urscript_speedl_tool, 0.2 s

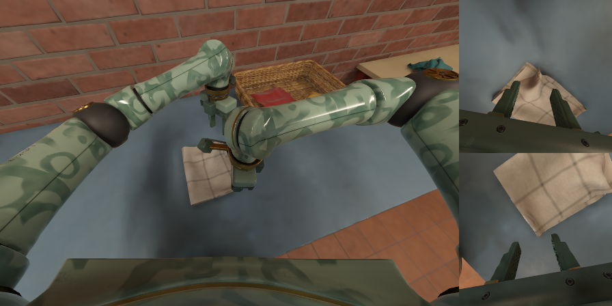R 21 393 180, -8 99 6, 0 -7 100, 50. L -37 393 372, -2 99 -11, 75 -5 -66, 50. Base. Head 0 56. Camera 497, 0 83 56, 100 0 0

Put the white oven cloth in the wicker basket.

speedl(in_tool([0.018, -0.007, -0.046, 0.01, -0.10, 0.37]), a=5) # right
rq_move(138) # right
speedl(in_tool([-0.017, -0.024, -0.045, -0.04, 0.09, -0.32]), a=5) # left
rq_move(139) # left
set_base([0.000, 0.000, 0.00])
set_head([0.00, 0.00])
